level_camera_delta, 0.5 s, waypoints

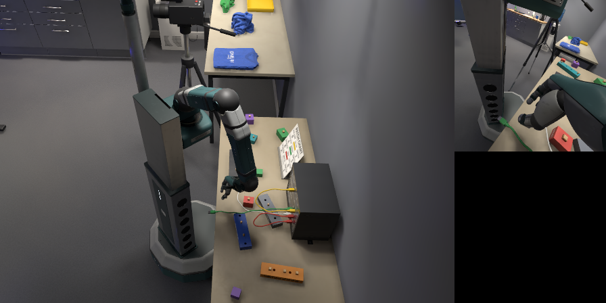R 3 1291 948, -38 92 -12, -12 8 99, 15, tips 15 26 124, 15 68 126, 7 43 74. Base. Camera 1423, 1 73 69, 100 -2 0

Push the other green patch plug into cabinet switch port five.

R471594489504516508499t500500499i500500499m500500500 B500500500
